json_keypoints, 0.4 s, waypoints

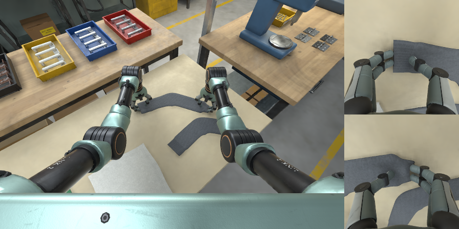R 602 -179 815, 1 1 -100, -46 -89 -1, 32, tips 0 -23 143, 12 25 145, -12 26 145. L 607 166 816, 1 -1 -100, 47 -88 1, 32, tips 0 24 143, 12 -25 145, -12 -25 145. Base. Head 0 58. Camera 122 0 1509, 53 0 -85, 0 -100 0
{"right": {"points": [600.7, -180.5, 935.2, 613.7, -156.4, 815.6, 589.6, -202.3, 814.9], "thumb": [0.0, -23.4, 142.9], "index": [11.5, 25.4, 144.8], "middle": [-11.5, 25.8, 144.7]}, "left": {"points": [606.0, 166.6, 935.7, 619.0, 143.1, 815.9, 594.8, 188.6, 815.4], "thumb": [0.0, 23.5, 143.2], "index": [11.5, -25.2, 145.4], "middle": [-11.5, -25.1, 145.3]}, "base": [0.0, 0.0, 0.000], "head": [0.001, 1.013]}

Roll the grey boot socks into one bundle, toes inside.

{"right": {"points": [603.7, -174.5, 931.7, 608.8, -164.9, 811.8, 599.6, -182.6, 811.7], "thumb": [0.0, -2.1, 138.0], "index": [11.5, 6.1, 140.2], "middle": [-11.5, 6.3, 140.2]}, "left": {"points": [608.8, 160.6, 931.6, 614.0, 151.1, 811.7, 604.6, 168.8, 811.5], "thumb": [0.0, -0.2, 135.9], "index": [11.5, -2.9, 139.6], "middle": [-11.5, -2.9, 139.5]}, "base": [0.0, -0.1, 0.000]}
